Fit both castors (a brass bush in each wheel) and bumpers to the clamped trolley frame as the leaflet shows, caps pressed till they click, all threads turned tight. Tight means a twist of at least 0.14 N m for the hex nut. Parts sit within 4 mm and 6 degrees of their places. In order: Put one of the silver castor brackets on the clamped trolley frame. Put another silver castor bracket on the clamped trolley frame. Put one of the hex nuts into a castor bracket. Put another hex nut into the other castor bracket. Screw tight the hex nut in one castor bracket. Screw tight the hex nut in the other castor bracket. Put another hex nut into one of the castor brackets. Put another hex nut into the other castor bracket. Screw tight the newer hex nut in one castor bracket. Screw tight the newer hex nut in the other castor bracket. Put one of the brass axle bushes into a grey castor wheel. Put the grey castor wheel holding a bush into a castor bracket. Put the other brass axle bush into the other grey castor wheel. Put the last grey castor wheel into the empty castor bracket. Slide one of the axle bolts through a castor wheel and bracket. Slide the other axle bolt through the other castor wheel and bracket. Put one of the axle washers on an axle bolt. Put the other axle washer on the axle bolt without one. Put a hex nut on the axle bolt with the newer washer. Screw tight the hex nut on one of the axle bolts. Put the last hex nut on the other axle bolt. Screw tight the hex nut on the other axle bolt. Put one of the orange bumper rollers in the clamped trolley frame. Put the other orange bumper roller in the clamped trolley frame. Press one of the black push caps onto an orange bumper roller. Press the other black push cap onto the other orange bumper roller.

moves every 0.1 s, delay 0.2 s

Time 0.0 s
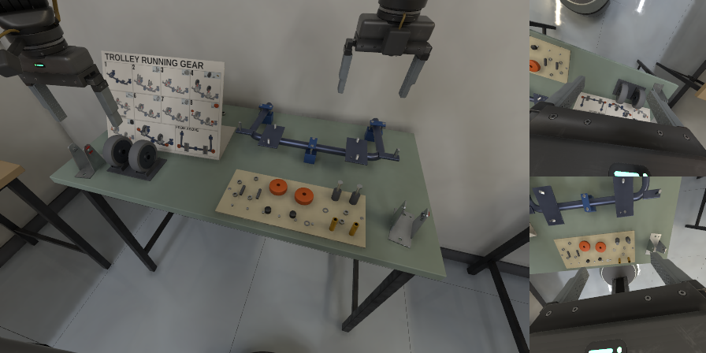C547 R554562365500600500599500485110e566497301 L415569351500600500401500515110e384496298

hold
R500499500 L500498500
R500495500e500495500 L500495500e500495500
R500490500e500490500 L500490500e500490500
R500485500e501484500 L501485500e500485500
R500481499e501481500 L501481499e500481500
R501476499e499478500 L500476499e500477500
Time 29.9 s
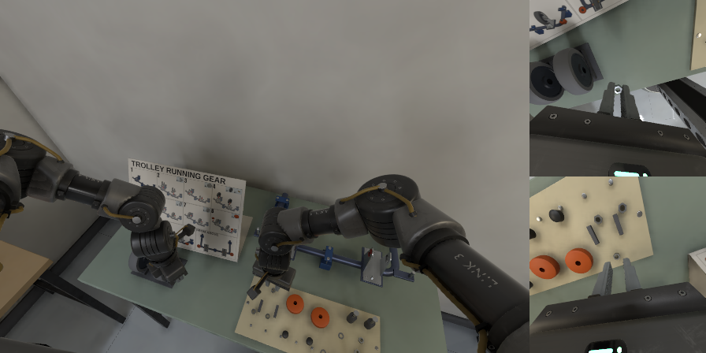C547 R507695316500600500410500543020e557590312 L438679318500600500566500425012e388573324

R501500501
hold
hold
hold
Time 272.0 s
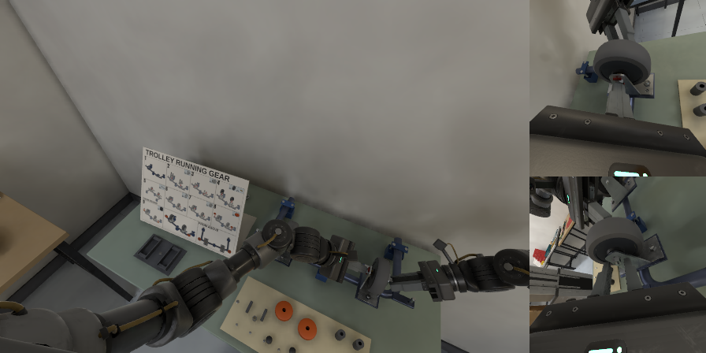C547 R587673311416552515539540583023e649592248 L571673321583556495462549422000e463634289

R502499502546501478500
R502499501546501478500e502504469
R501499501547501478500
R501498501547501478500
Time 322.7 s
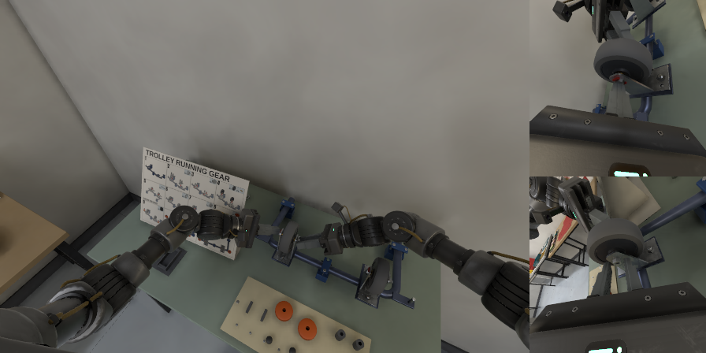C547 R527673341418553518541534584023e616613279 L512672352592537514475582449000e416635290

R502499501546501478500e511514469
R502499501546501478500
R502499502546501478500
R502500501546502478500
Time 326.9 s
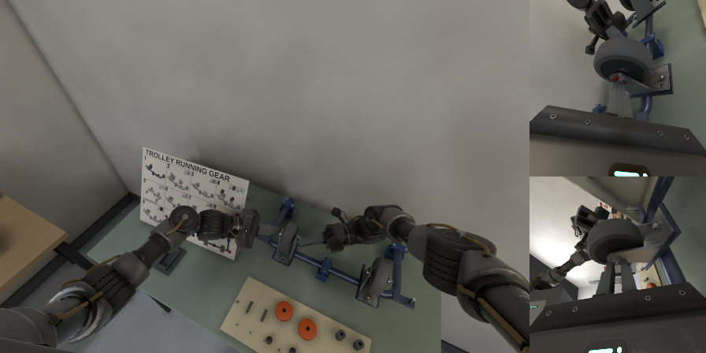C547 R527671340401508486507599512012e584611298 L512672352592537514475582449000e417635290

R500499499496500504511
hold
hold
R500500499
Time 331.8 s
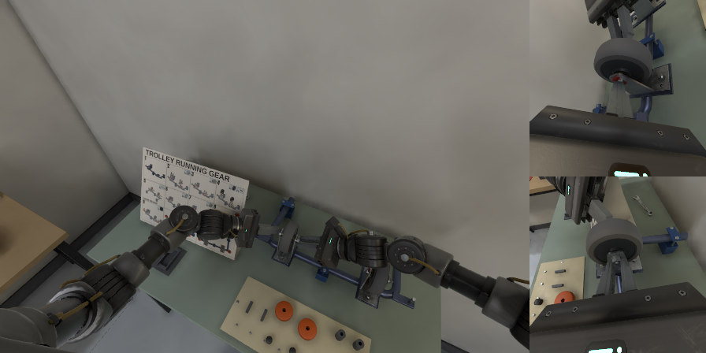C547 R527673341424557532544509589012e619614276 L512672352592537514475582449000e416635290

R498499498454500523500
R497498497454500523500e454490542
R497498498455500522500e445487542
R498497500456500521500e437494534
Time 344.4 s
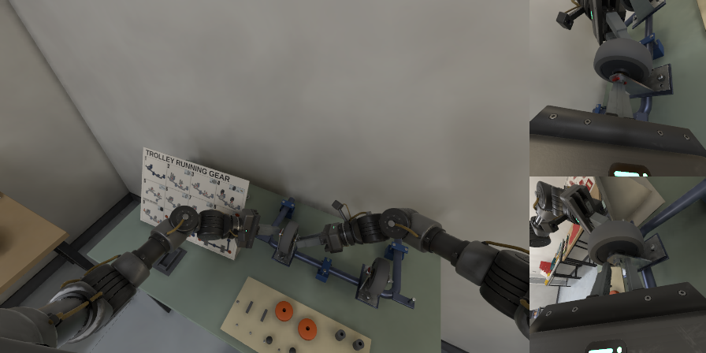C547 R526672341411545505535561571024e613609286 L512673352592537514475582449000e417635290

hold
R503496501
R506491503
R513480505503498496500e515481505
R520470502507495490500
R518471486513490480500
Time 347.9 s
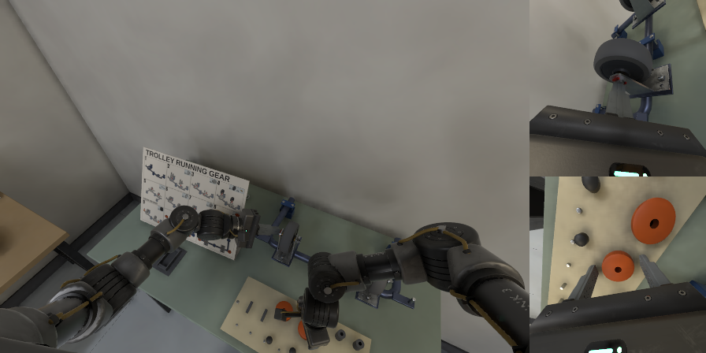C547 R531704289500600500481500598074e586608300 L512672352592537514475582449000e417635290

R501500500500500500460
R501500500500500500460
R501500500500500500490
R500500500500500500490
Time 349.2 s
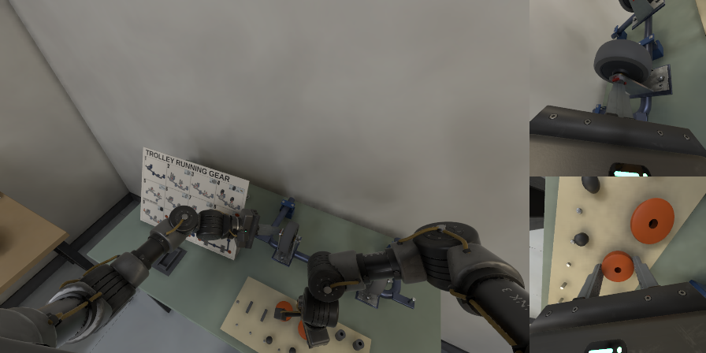C547 R531702289500600500481500598052e586607301 L510671351592537514474582449000e414635289

R523442505e518447524 L480479476529517519500
R533444507e526443520 L491483473534522523540
R541449508e533440513 L501486473535526524540
R547453509e542441504 L505490472534528525540
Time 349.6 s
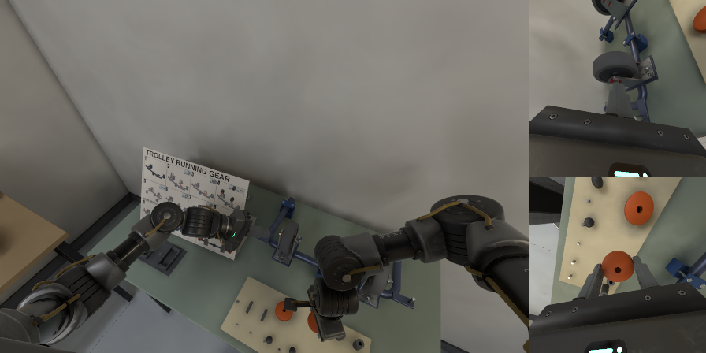C547 R540682291500600500481500598052e594590308 L503664343584553512448584487000e404630290

R552458510e550447492 L508494471532531524540
R555463511 L508498470529533524540
R557469511 L509501470527535524540e524479539
R559474512 L510503471525536523530e528468548
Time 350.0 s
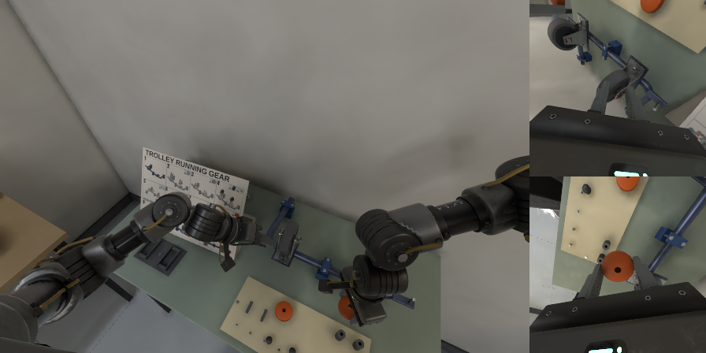C547 R559665295500600500481500598052e613570306 L505662331567574510431556545043e405624300

R562482513 L511508471522538523500e534457555
R562490513 L510513471519540523500e544451555
R558502511 L510518471516542523500e556449550
R549514509e529507464 L509522471514543522500e567449541
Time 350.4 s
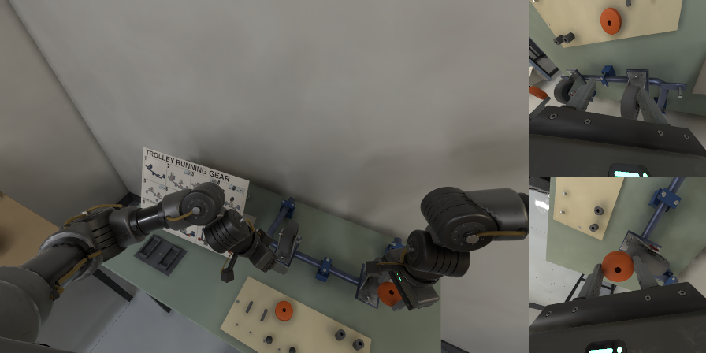C547 R582657300500600499481501598052e635559289 L509664320546589507455516588073e417610319

R529524505e514517480 L508526471510543522500e573458527
R512530502 L507532472508544522500e577470513
R501532500 L507539474505545521500e574490497
R499531500 L506545476503543519500e566506485
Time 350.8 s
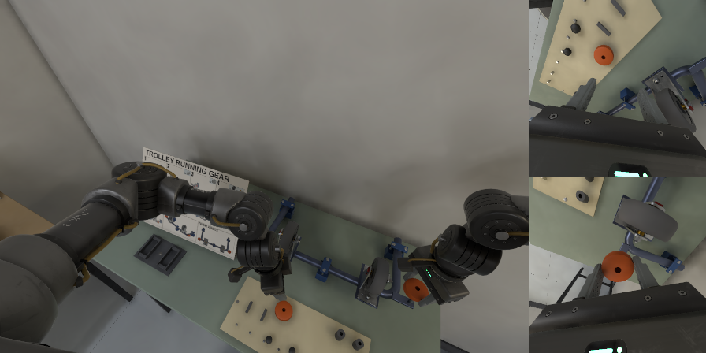C547 R595665302500600499481501598052e642564280 L512675309520598503512495599073e444594331

R499526500 L505543481500532514500
R499520500 L503536488500518508500
R499511500500500500500 L501521495500507503500
L500509498
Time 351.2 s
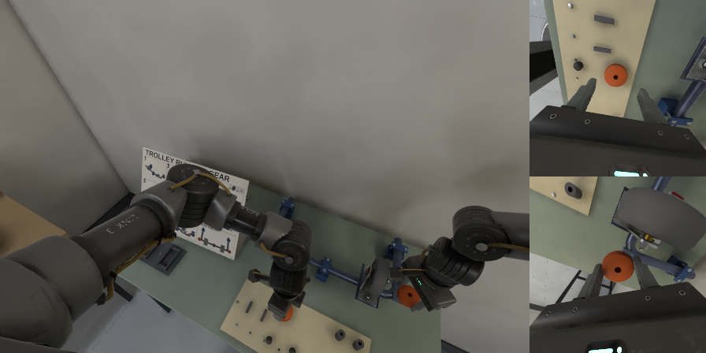C547 R595676302500600499481501598052e640571280 L515691301501600500554500584073e464598325

hold
L499500500500500500500
hold
R502501500 L500502500
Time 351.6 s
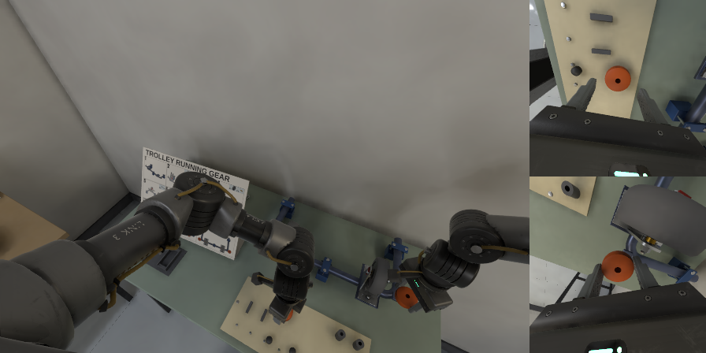C547 R595677302500600499481501598052e640572280 L515693301500600500556500583073e465599323

R506501500 L500507500
R512502501 L499513500
R516503501 L499517500
R518505502501500500500 L499518500
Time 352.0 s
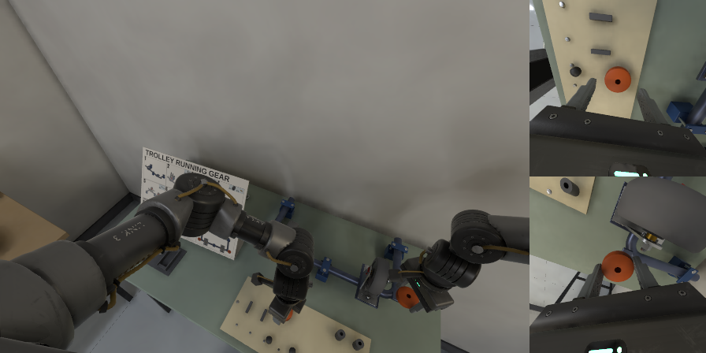C547 R598677302500600499481501598052e641572279 L515696301500600500556500583073e465600323

R516506501 L500517500
R511506501 L500514500
R505505501 L500511500
R501503500 L499507500
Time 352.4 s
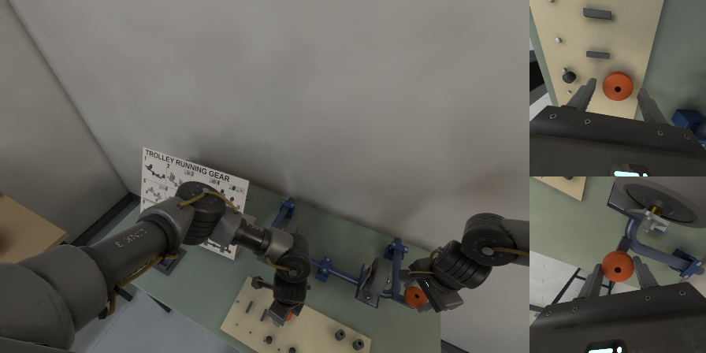C547 R603679303500600500481500598052e643572276 L515703301500600500556500583073e465604320

R499503500
R499503500 L500500500500500500460
R500504500 L500500500500500500460
R500503500 L501500500500500500460
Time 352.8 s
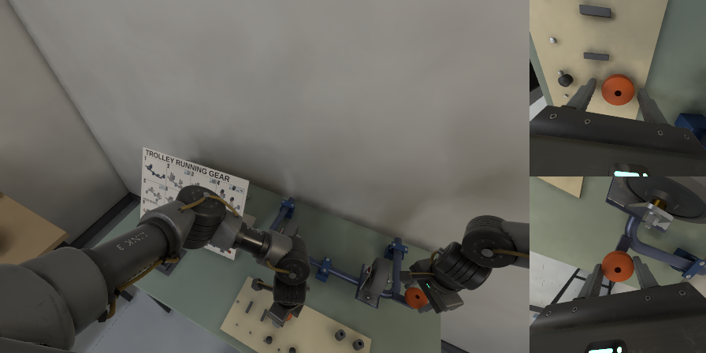C547 R604681303500600500481500598052e643573276 L515704301500600500556500583069e465605320

L500500500500500500460
L500500500500500500490
L499500500500500500490
L499500500500500500490
hold
L500500500
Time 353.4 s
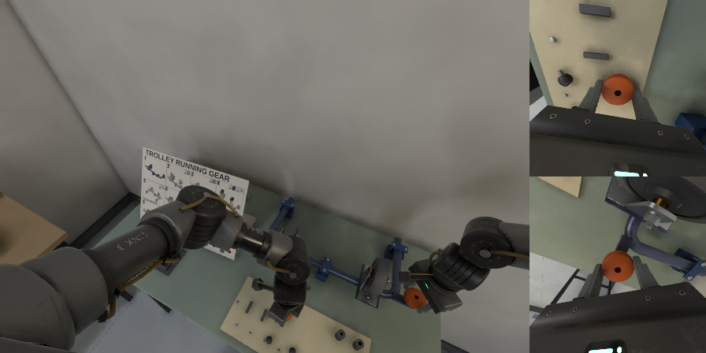C547 R604682303500600500481500598052e643574276 L515704301500600500556500583051e465605320

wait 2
R500506500 L500494500
R500511500 L500486501
R500515499 L499468504e498479514
R500513500 L498451508500499500500
R499510500 L497441514500498500500e497456524
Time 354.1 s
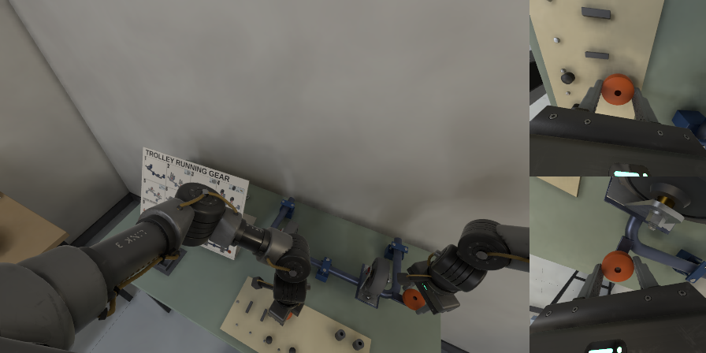C547 R604685303500600500481500598052e642576276 L515699302500600500556500583051e465602322

R500506500 L496440519499497500500e502442525
R500503499 L494441523499497501500e501435524
L493443527499496501500e497435520
L492446532500496501500e490441516
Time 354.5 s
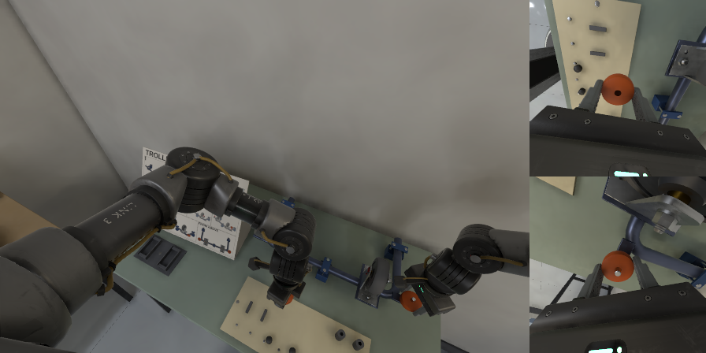C547 R604688303500600500481500598052e642578276 L513676308500600500553500585051e464581332

L492449537500495500500e484446513
L490456543500495500500
L489465550500494500500
L488481555499493501500
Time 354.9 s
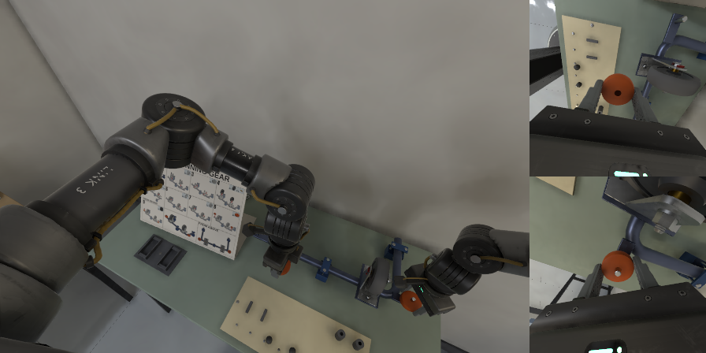C547 R604688303500600500481500598052e642578276 L510656322500600500548500588051e458560337

L488497558500492500500
L488517555500493500500
L489532548501493500500
L492540536501494500500
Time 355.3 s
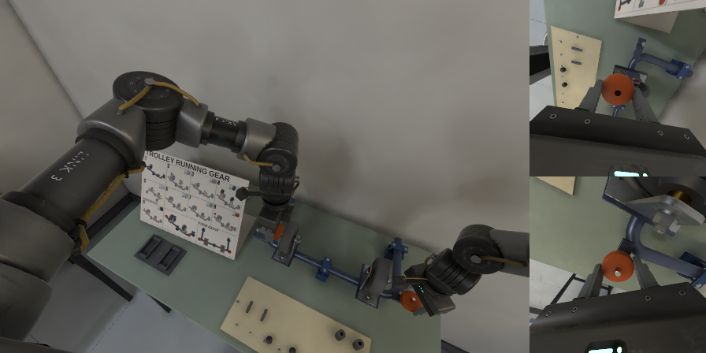C547 R604688303500600500481500598052e642578276 L505653344500600499539501592051e452558338

L495541523501496500500
L498538510501498500500
L499534502
L500527499
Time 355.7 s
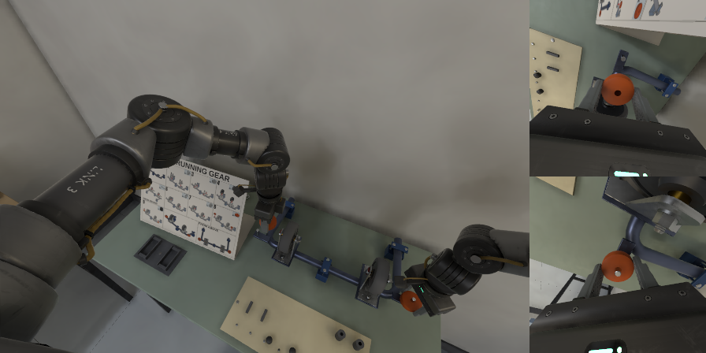C547 R604688303500600500481500598052e642578276 L503668355499600499533501594051e454568337

L501520499
L501511500
hold
hold
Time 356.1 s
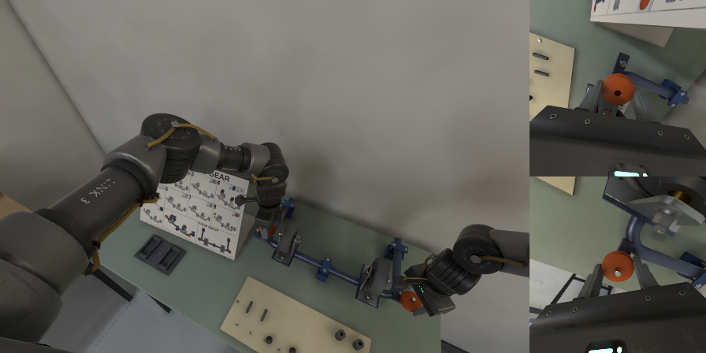C547 R604688303500600500481500598052e642578276 L503677355499600500533500594051e456575335

hold
R500501500500500500514 L495501501
L491502503
L485504505
R500498500 L483505506
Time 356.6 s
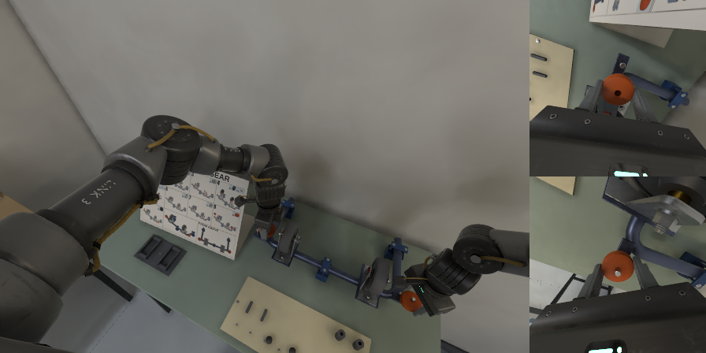C547 R604688303500600500481500598066e641578276 L501677355499600500533500594051e454575336

R500486500 L482506506
R500471500e506480499 L486506504
R500457500 L492505502
R500453499 L497504501
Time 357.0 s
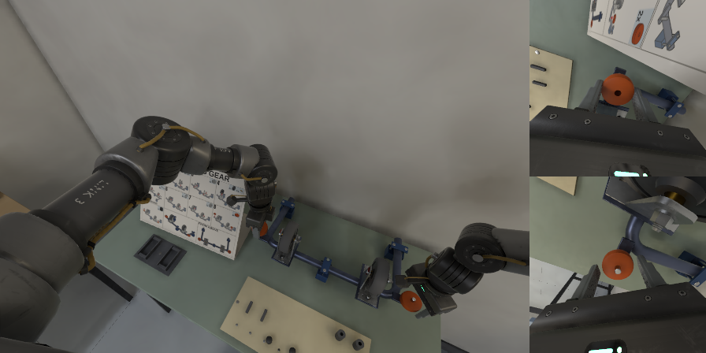C547 R604683303500600500481500598066e643575276 L495680357499600500533500594051e450576336

R500467499 L500503500
L501503500
L500504500
L500505500
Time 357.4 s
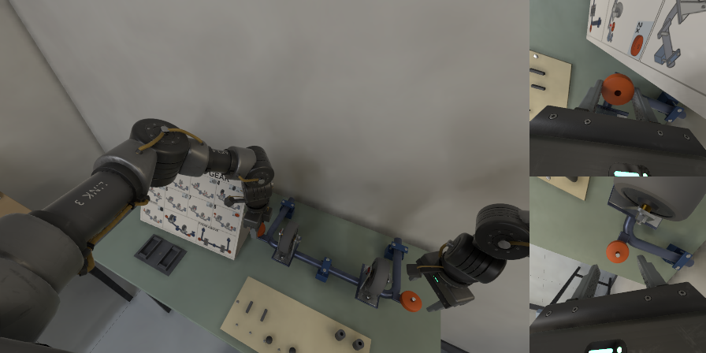C547 R604670303500600500481500598066e646567274 L494681358499600500533500594051e450577336

hold
hold
hold
hold
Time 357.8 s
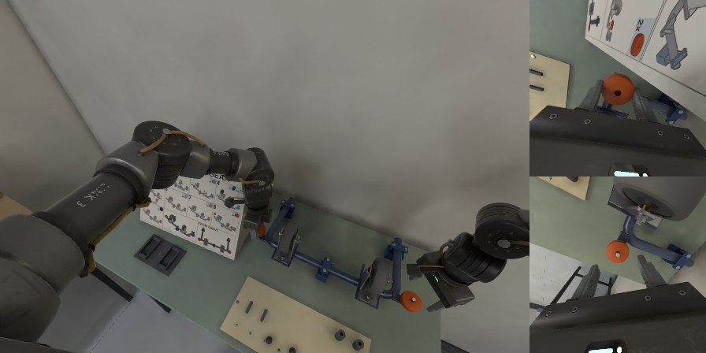C547 R604671303500600500481500598066e645567274 L494683358499600500533500594051e450578336

hold
L500505499
L499511499
L499515499
L500514499
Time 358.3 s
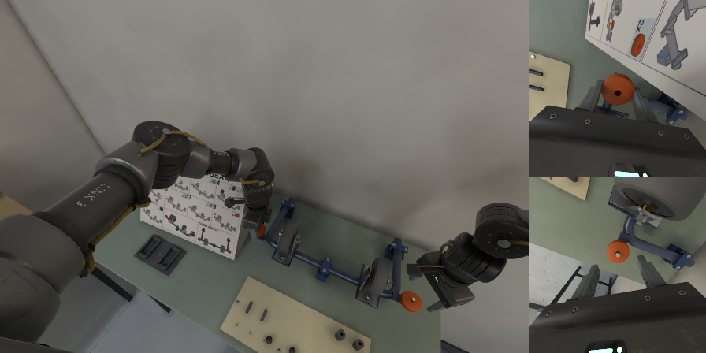C547 R604671303500600500481500598066e645567274 L494684358499600500533500594051e450579335

L500511499
L500507499
hold
hold
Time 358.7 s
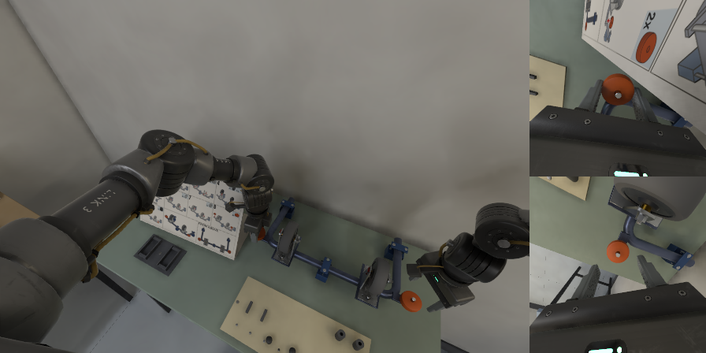C547 R604671303500600500481500598066e645567274 L494688358500600500533500594051e452582334

hold
R489502494500497500464
R477505485500493500500
R464508472500485500500
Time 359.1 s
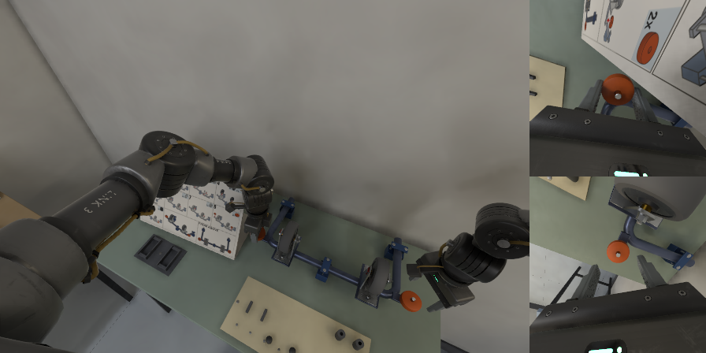C547 R604671303500600500481500598066e645567275 L494688358500600500533500594051e452582334

R457509464500479500500e485515518
R453509459500474500500e478517525
R451508460500472500500e470522530
R449508462500470500500
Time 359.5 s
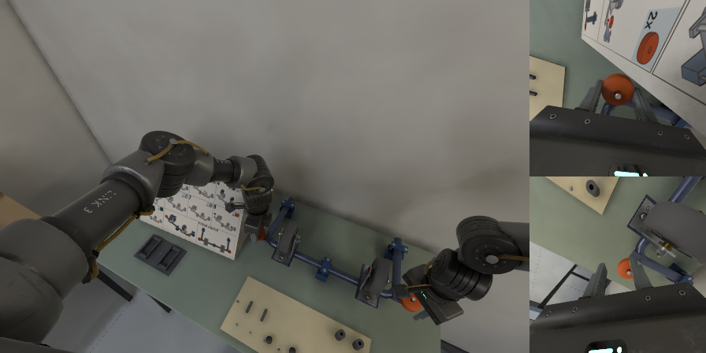C547 R590674292500600500460500592030e639573282 L494688358500600500533500594051e452582334

R446508466500469500500
R443508471499468500500
R441508477499467500500
R439509484500467500500e416525538
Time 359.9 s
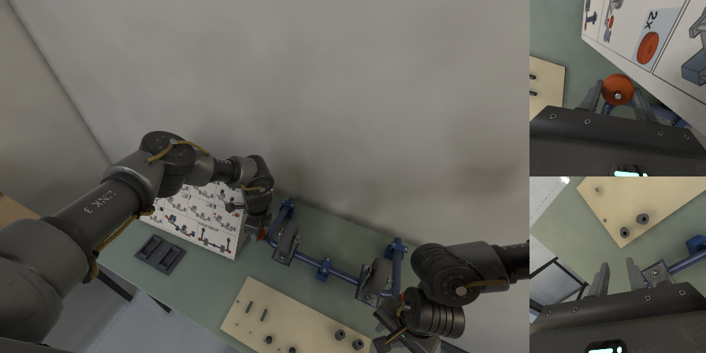C547 R569677277500600500427500568030e620585296 L494689358500600500533500594051e452582334

R438510490500467500500
R438512497500467500500
R439514503500468500500
R441519510500469500500
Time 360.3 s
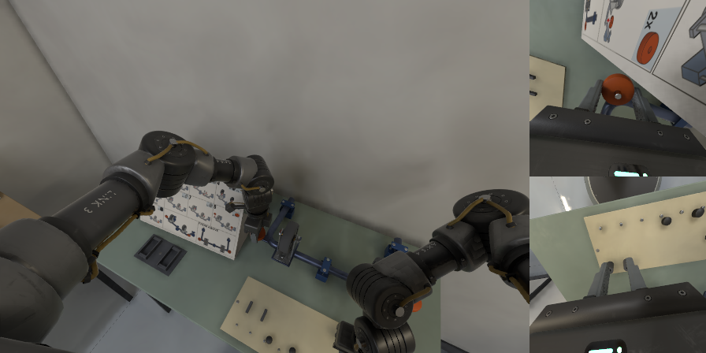C547 R546681271500600500404500529030e588594308 L494688358500600500533500594051e452582334

R446522514500471500500
R460526514500479500500
R475526510500487501500
R490518505
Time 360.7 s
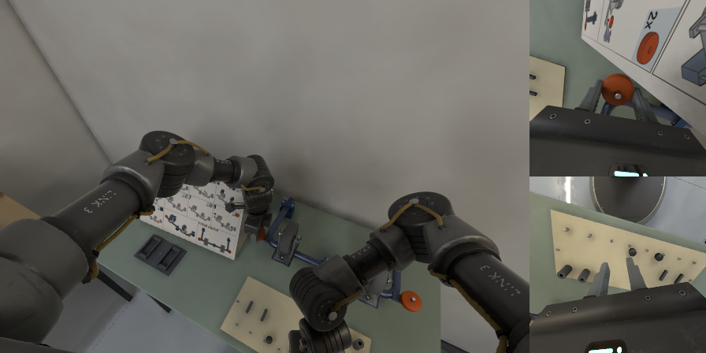C547 R523689275501600500401501488030e568599308 L494688358500600500533500594051e452582334

hold
hold
hold
hold
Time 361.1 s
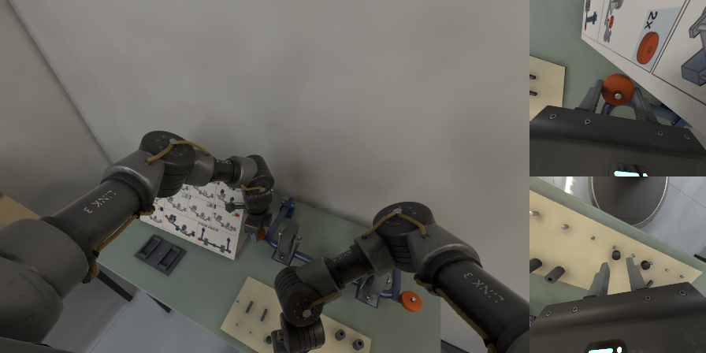C547 R519695277500600500402500481030e567602307 L494688358500600500533500594051e452582334

R501506500
R502513499e500505497
R502520499e501510494
R501521499501500500500
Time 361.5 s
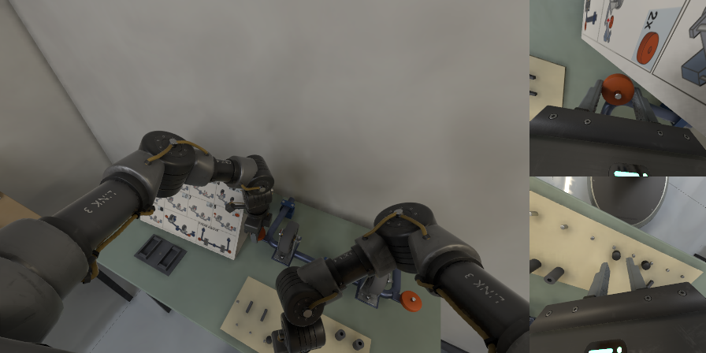C547 R519697277500600500402500481030e568603306 L494688358500600500533500594051e452582334

R501518499
R501513500
R500507500
hold
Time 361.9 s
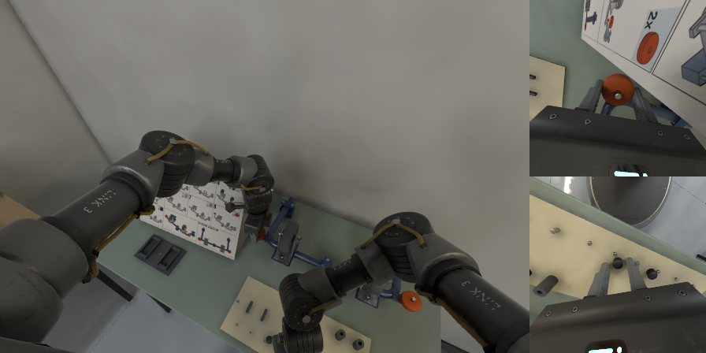C547 R520704277500600501402500481030e568607304 L494688358500600500533500594051e452582334

hold
R500500500500500500470
hold
hold
hold
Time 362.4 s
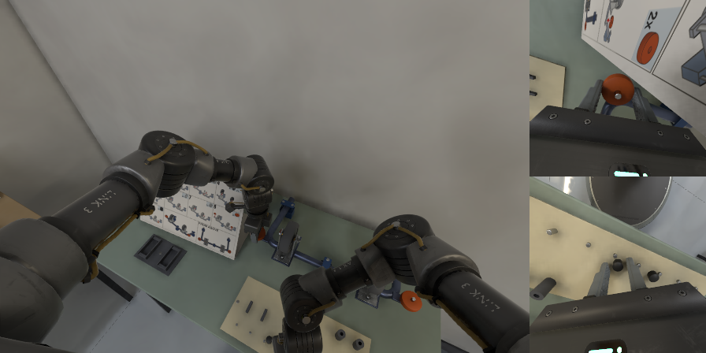C547 R520705277500600501402500481028e568607303 L494688358500600500533500594051e452582334

hold
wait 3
R500494500 L500503499500500500515
R502486501500499500500
R511472504500495500500
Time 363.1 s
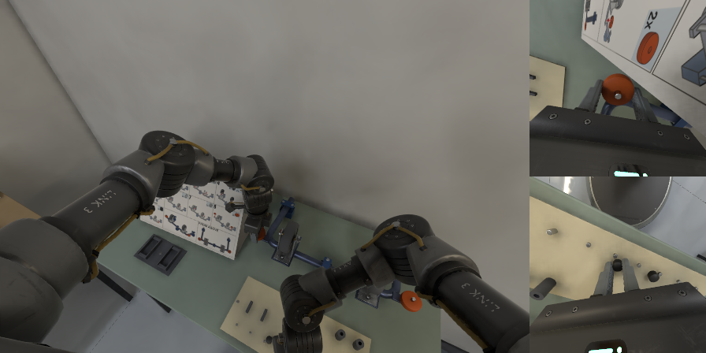C547 R520704277500600501402500482017e568607304 L494688358500600500533500594051e452582334

R524462507500490500500 L500501500
R538461511500485500500 L500494500
R549468514499483500500 L501486499
R555474515499481500500 L501472495500499500500
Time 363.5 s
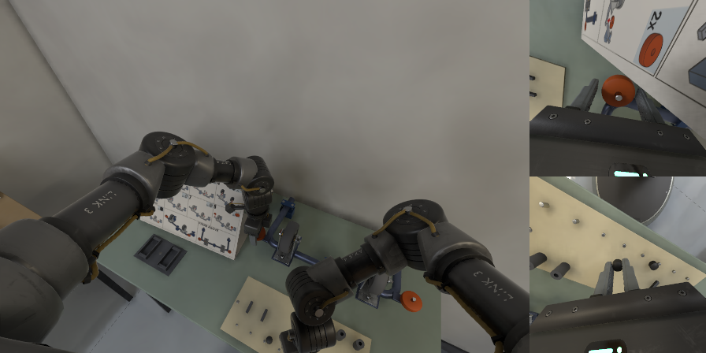C547 R528691279499600501405500470017e576597308 L494688357500600500533500594066e452582334

R557477516500481500500e561465498 L502462488500496500500e487472509
R557480516500481500500 L504469469500492500500
R558482516500482500500 L506484451500489500464
R558484515500482500500e570477470 L507498440500488500500
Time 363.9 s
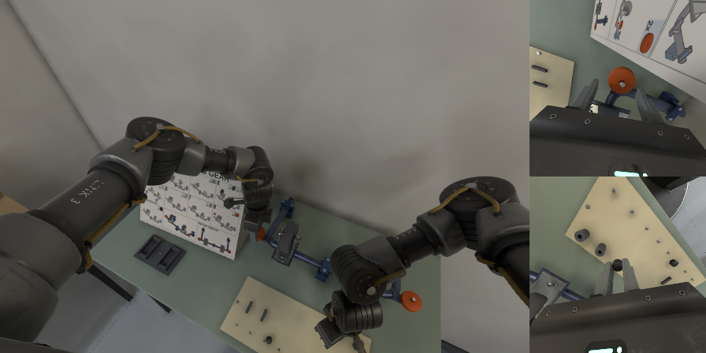C547 R549681285499600501415500447016e599584308 L495676352500600500528500596066e447574337

R559484516501481500500e567480462 L508503438500488500500
R559486517500481500500 L508507438499488500500
R559488517500481499500 L508508439499489500500
R558489517500481499500 L507510439499489500500e517520492
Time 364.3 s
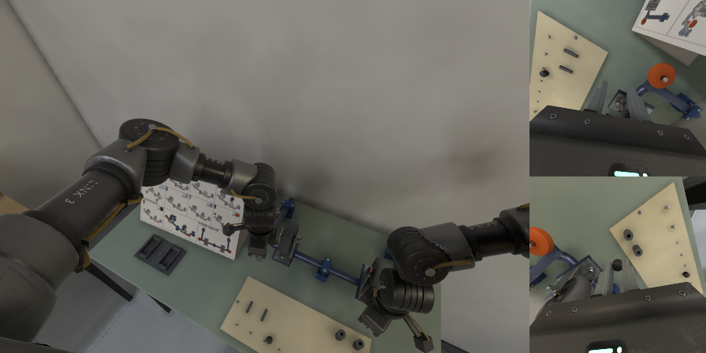C547 R572675291499600501431500427016e626575295 L498677329500600501512499599030e445579336

R559491517501480499500 L507511439500489500500
R559496517501480500500 L507513440500488500500
R558502516501480500500 L508515440499489500500e532519486
R545512512500485500500e517504473 L508520442499489500500e534520483
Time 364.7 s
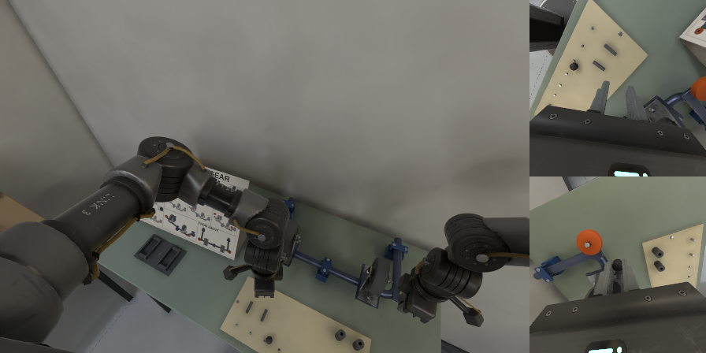C547 R595672298500600501453501412016e642566280 L501681305500600501497499600030e453588332

R529518508500490500500 L507524448500489500500e531526479
R513515504 L504528462500492500500e518531479
L501528478500495500500e508526484
L499519491
